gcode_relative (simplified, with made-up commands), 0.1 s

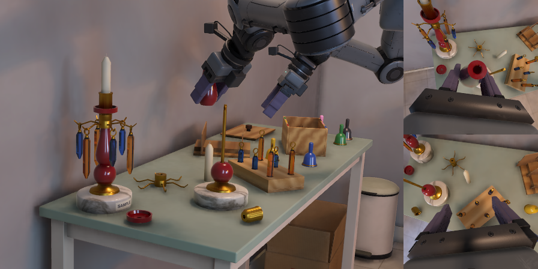R 369 -137 213, 55 15 -82, 26 -97 0, 94. L 452 179 286, 57 -33 -75, -50 -87 0, 47. Base. Camera 21 1584 518, 29 -93 -22, -95 -31 4

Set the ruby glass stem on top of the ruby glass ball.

T2 G91 G1 X-1.7 Y-12.6 Z-0.4 A0.0 B0.0 C0.0 S36.9
